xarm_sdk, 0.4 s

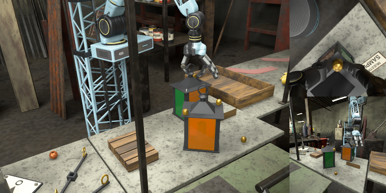R 591 77 978, 0 0 -100, 89 45 0, 18, tips 0 -22 175, 30 113 167, 0 19 177, -30 111 167. Base. Camera 1318 -1059 1486, -63 65 -42, 74 68 -6
arm.set_servo_cartesian([590.7, 76.6, 977.9, -179.9, 0.2, 116.7])
arm.set_gripper_position(100)
arm.move_thumb(0.0, -22.1, 175.4)
arm.move_index(30.3, 112.6, 166.7)
arm.move_middle(0.0, 19.1, 177.3)
arm.move_ring(-30.3, 111.4, 167.3)
base.move(0.0, 0.0, 0.0)

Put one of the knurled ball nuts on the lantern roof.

arm.set_servo_cartesian([590.9, 77.4, 978.5, -179.8, 0.2, 77.2])
arm.set_gripper_position(103)
arm.move_thumb(0.0, -22.9, 175.4)
arm.move_index(30.3, 113.9, 165.3)
arm.move_middle(0.0, 20.0, 177.1)
arm.move_ring(-30.3, 113.1, 165.7)
base.move(-0.1, 0.0, 0.0)
